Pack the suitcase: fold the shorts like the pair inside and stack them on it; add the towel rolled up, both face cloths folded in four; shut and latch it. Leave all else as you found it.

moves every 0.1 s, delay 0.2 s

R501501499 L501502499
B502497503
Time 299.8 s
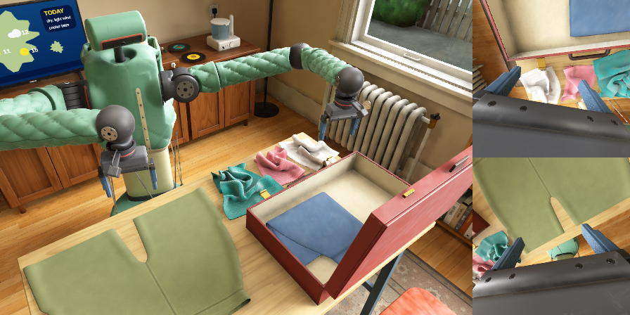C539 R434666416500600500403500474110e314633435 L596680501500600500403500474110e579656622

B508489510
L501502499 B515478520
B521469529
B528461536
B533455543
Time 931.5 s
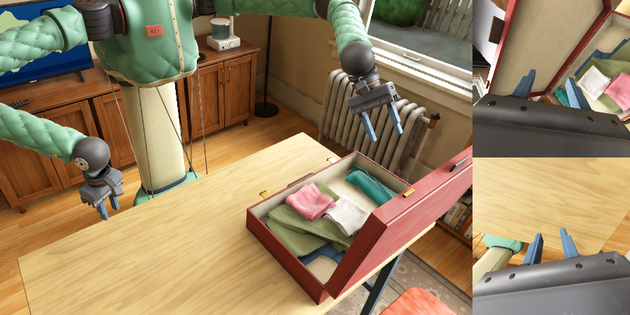C539 R414689416500600500455500411033e302608456 L605628429539573443437566542059e595589583

L514481480499508489500
L516481478499507490500
L515485481499506492500
L511490486499504494500
L508496492
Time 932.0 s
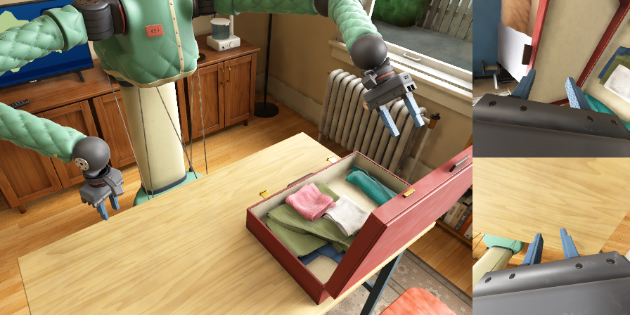C539 R414689416500600500455500411033e302607456 L612616419543564436459577549059e591585577

L504500497
L502502500500500500500
hold
L503503499
L506503495e500494502
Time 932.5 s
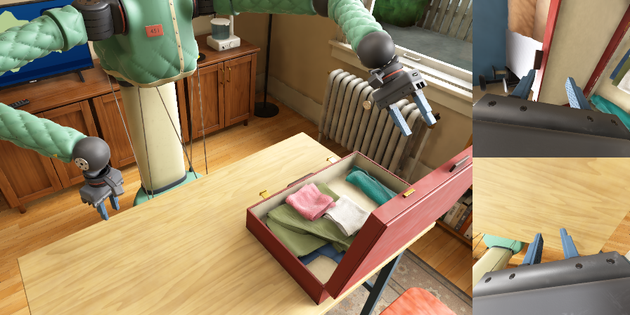C539 R414689416500600500455500411033e302607456 L614614416543561434463579549059e590585576

L510503491e498494499
L514502487e495494493
L517503484e493497490
L518503484500500499500
L516503484
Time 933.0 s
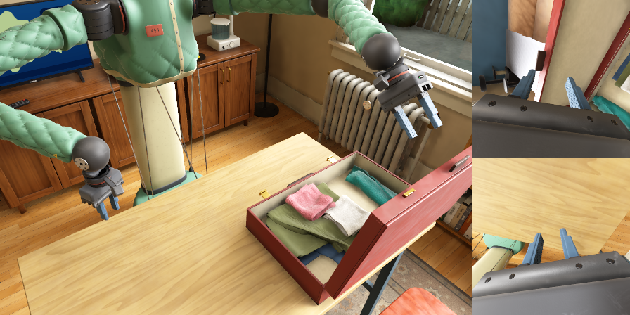C539 R414689416500600500455500411033e302608456 L618614412543562434463579549059e587585570

L515505484
L513508483500500500500
L513513484
L512517485
L510516488
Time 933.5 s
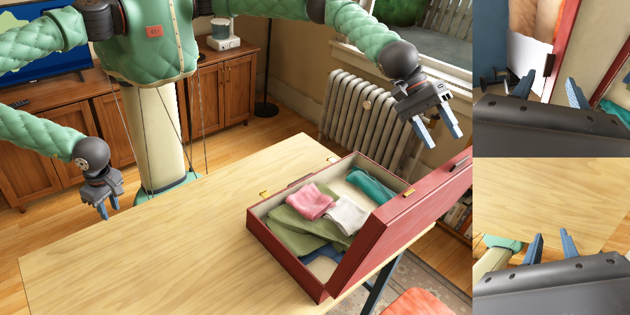C539 R414689416500600500455500411033e302608456 L625616403544562434464579550059e580589560

L507512492500500500500
L504508496
hold
hold
hold
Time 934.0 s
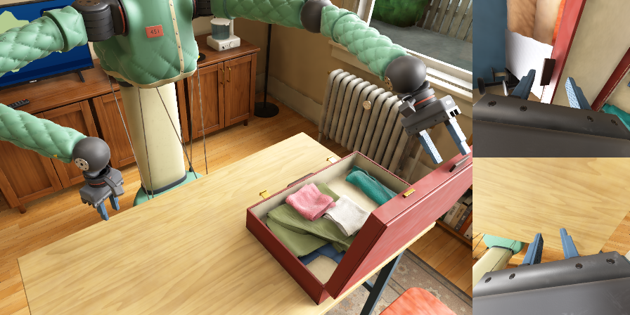C539 R414689416500600500455500411033e302608456 L628622399544562434464579550059e577593556

hold
hold
L503503498
L503502498
hold
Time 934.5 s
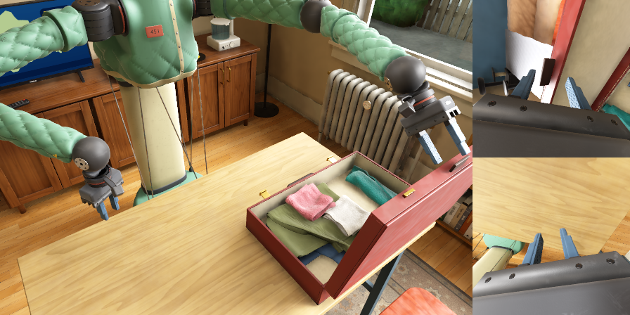C539 R414689416500600500455500411033e302608456 L628622399544562434464579550059e577593555

hold
hold
L504504497
L505506495
L506509492
L507509491
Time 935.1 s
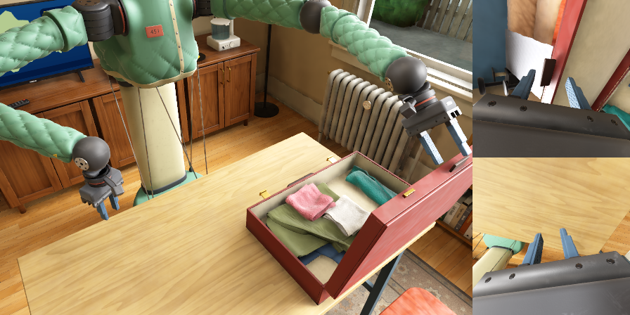C539 R414689416500600500455500411033e302608456 L629623398544562434464579550059e576593554

L508509490
L509509490
L508510490
L508509491
L507508492
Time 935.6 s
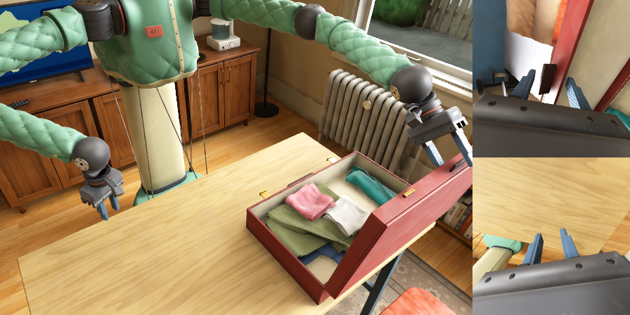C539 R414689416500600500455500411033e302608456 L632627393543562434464579550059e569597547

L506506494
L505504496
hold
hold
hold
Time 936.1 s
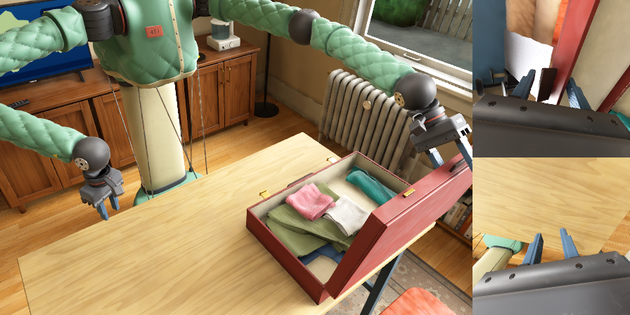C539 R414689416500600500455500411033e302608456 L633629391544562434464579550059e566599543

hold
hold
L503501498
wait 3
L500503502e515489516
L497504507
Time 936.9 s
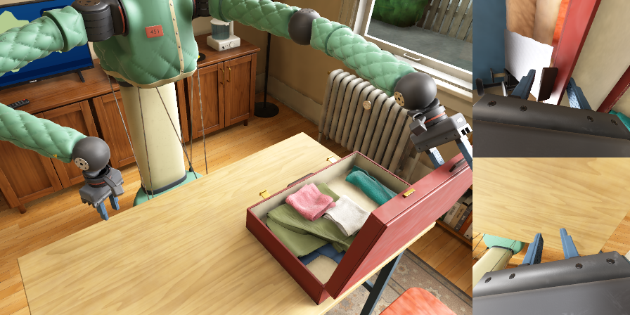C539 R414689416500600500455500411033e302608456 L633629391544562434464579550059e566599543

L493503514500500501500
L490502518500500501497
L489501520
L488501520
L489501519
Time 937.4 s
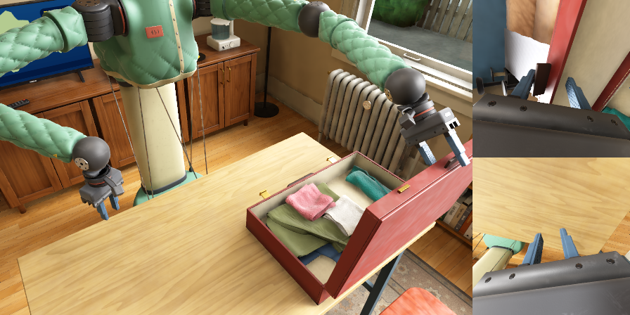C539 R414689416500600500455500411033e301608456 L628628399544561434464579549058e578595556

L489502519
L489503519
L488504520500500501497
L488504521e517489529
L489505520e515490527
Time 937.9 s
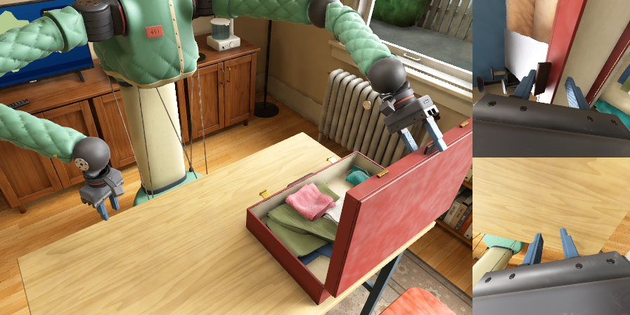C539 R414689416500600500455500411033e302608456 L620627411544561434464579549054e588592570

L489505519e514493527
L488506519e513494526
L488506519501501501500e512494526
L488506519e511495525
L488507519501500501500e510495524
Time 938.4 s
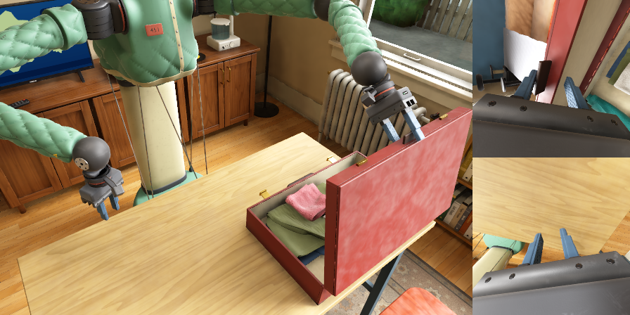C539 R414689416500600500455500411033e302607456 L613628422543561434464579550053e594590582

L488508519501500501503e509494521
L488510519
L489510519501500501504
L489512519
L490511518
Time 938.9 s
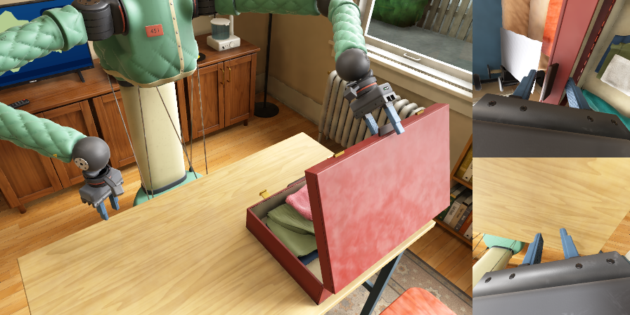C539 R414689416500600500455500411033e302607456 L605632433543563435463578551057e598590591

L490512517501500501500
L489513517501500501504
L489514517e506498519
L490514516
L493513514501500501500
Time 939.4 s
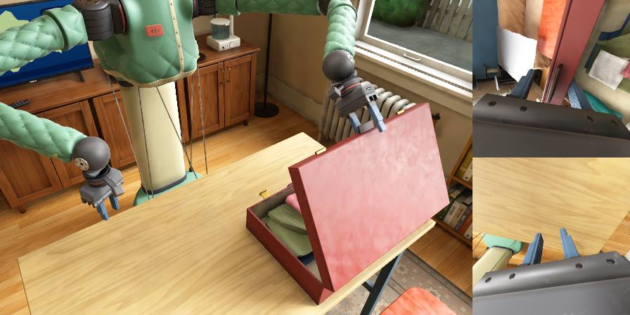C539 R414689416500600500455500411033e302608456 L599638443542563435463577551062e602592599

L496511510
L499506504
hold
hold
L499506503
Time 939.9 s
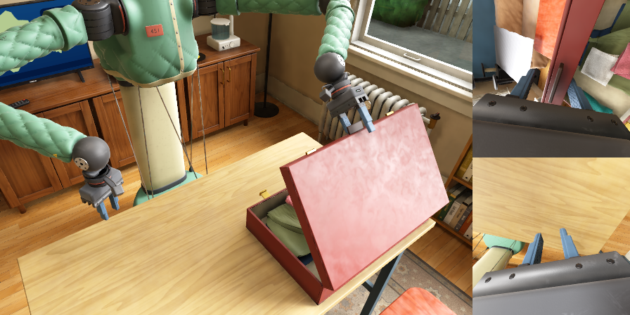C539 R414689416500600500455500411033e302608456 L596641448542564436462577552062e603594602

L496509507501500500503
L494514511
L492516513501500501505
L492519514
L492519514501500501500e503499512
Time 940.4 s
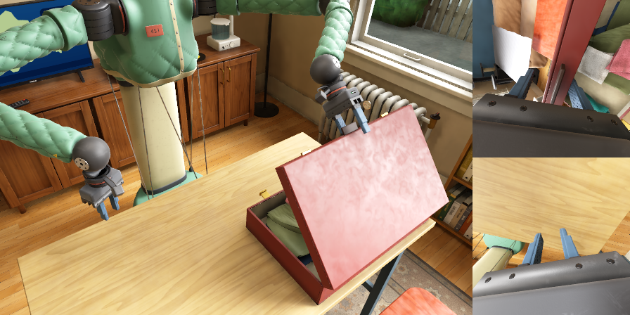C539 R414689416500600500455500411033e302608456 L593646452542565437462576553067e604596605

L492520513502500501500e503499512
L492519512502500501503
L493520512
L494521512501500501500
L494522511502500501500
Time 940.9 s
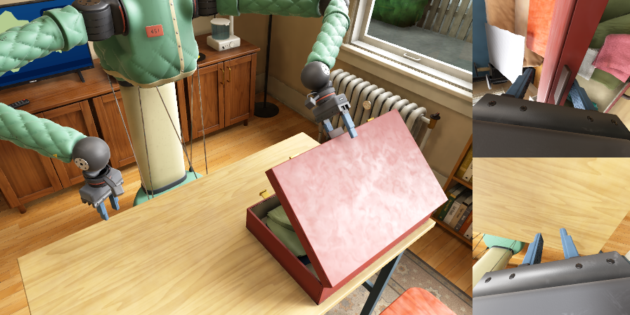C539 R414689416500600500455500411033e302608456 L587655460541567438461574555070e605599609

L494523511502500502504
L494523510502500502500
L495523510502500501500e502503509
L495523510502500501500e502502509
L496522509502500501503e502504509
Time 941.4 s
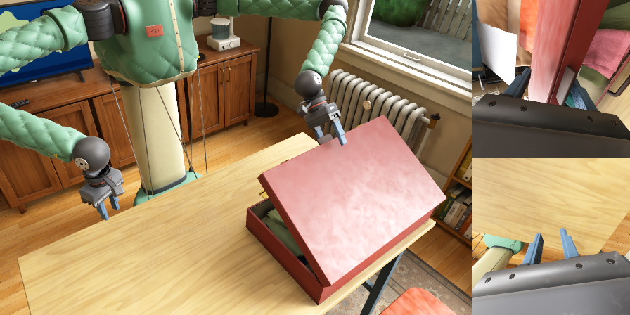C539 R414689416500600500455500411033e302608456 L583667466540570441459571557074e605604612

L496525509502500502500e501505506
L496525508e501505506
L497524507502500501500e501506506
L497525507502500501503
L496524507502500502500
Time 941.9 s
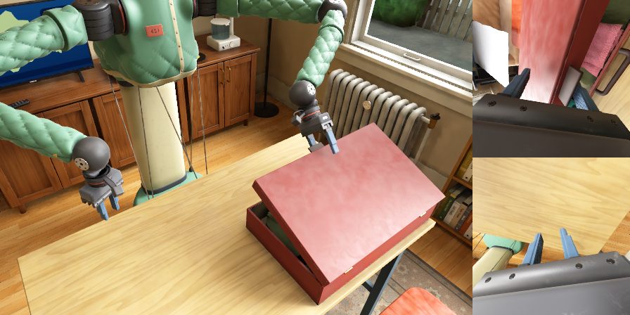C539 R414689416500600500455500411033e302608456 L580679471538573443458569559078e605608613

L496523508
L495522510501500501500
L494521511502500501500
L494517509
L496512507
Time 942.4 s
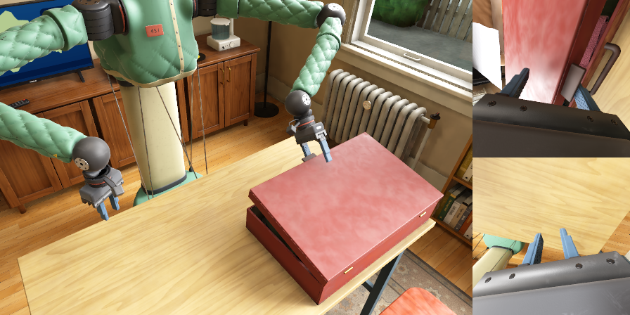C539 R414689416500600500455500411033e302608456 L577691476537575445457566561081e605614614

L498508504
hold
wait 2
L501502500500500501500
L501503500
L500505501
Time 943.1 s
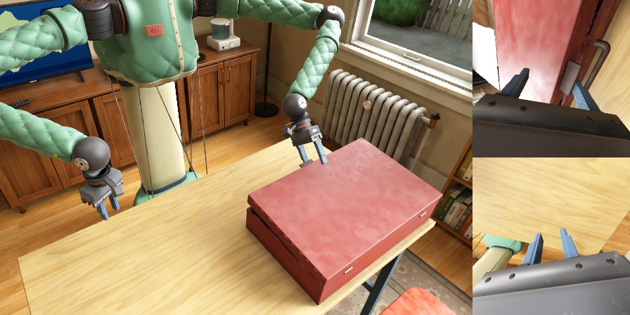C539 R414689416500600500455500411033e302608456 L576694478536575445456566562081e605616615

L499506502e501497504
L499507502e501496503
L500506501e501498504
L500507501
L500506502
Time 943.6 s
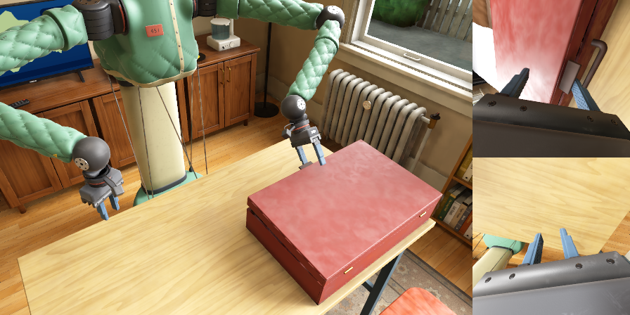C539 R414689416500600500455500411033e302608456 L575696479536575445456566562081e605616615

L500507502500500501500
L501507501
L501507500
L501507500
L500507501
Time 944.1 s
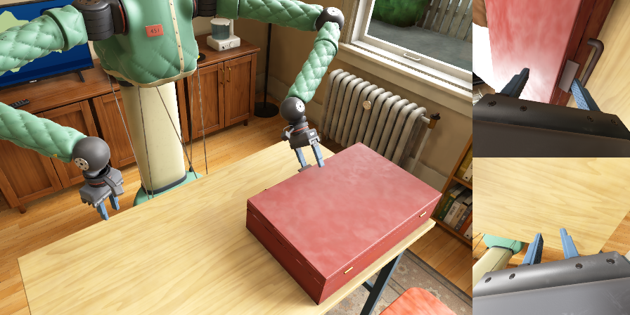C539 R414689416500600500455500411033e302608456 L574699480536576445456565561081e605618615

L500507501
L501508501
L501508500
L501508500
L501507500
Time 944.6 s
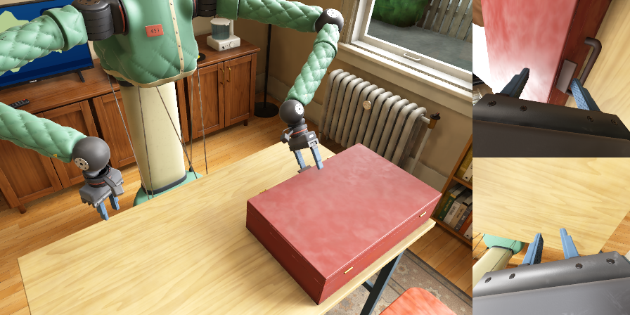C539 R414689416500600500455500411033e302608456 L574702480536576445456565561081e605620615

L501506500
L502505500
L502504500
hold
hold
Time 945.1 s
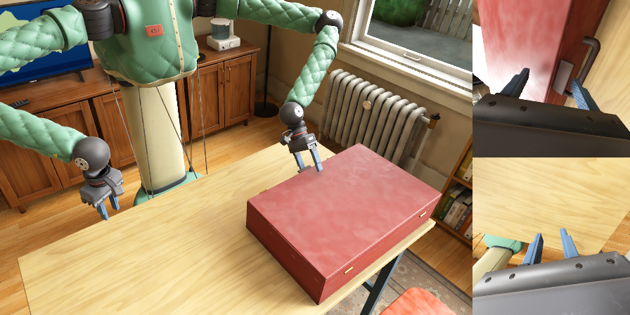C539 R414689416500600500455500411033e302608456 L574704480536576445456565561081e605621615

hold
hold
L500502501
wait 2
L501503500
hold
L501502500
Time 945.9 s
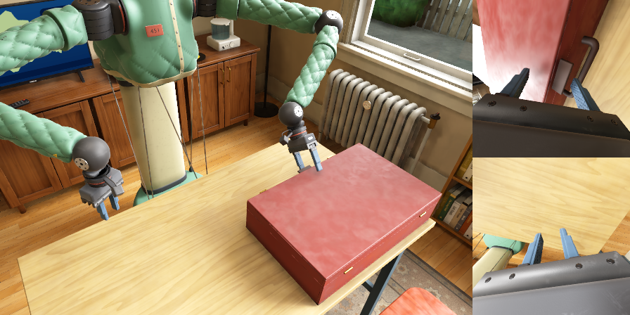C539 R414689416500600500455500411033e302608456 L574704481536576445456565561081e605621616

L499502503
L496502507500500500496
L495500512
L495496515500500500491
L498491516e504489517
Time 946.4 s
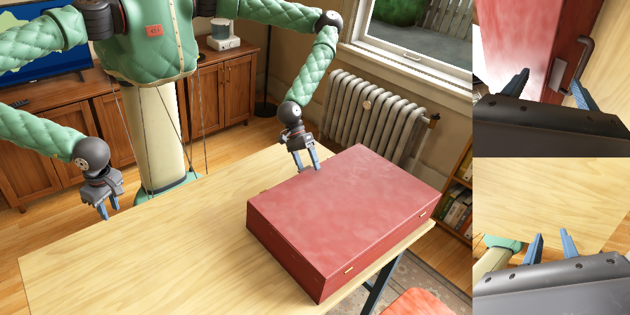C539 R414689416500600500455500411033e302608456 L572704484536576445456565562077e605621618

L501487516500500500494
L503486516
L505489516501500500493
L506490516
L508492517500500500497
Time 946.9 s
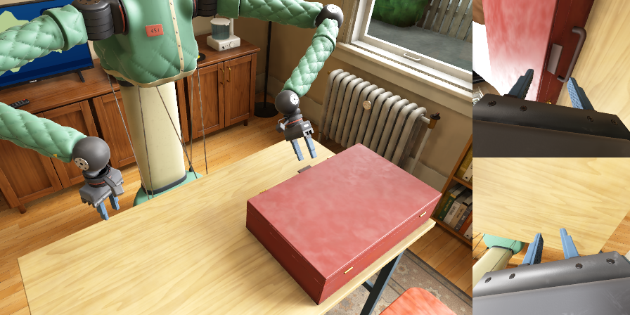C539 R414689416500600500455500411033e302607456 L571696493536576445456565562059e607616627

L508494514
L508497510
L505499505
hold
L501502499
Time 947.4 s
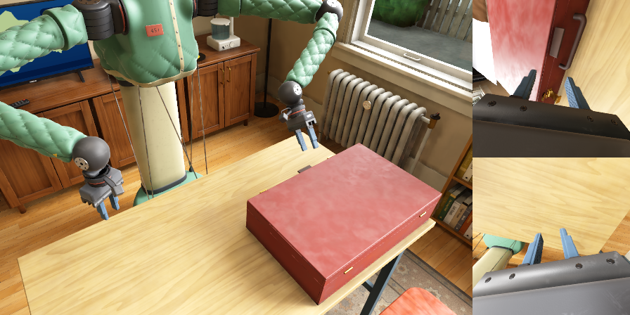C539 R414689416500600500455500411033e302608456 L575693500536575445456566562056e608614635

hold
L501502500500500500495
L504504505499500500500
L507506511498500499484
L511509518496500497500e500501527
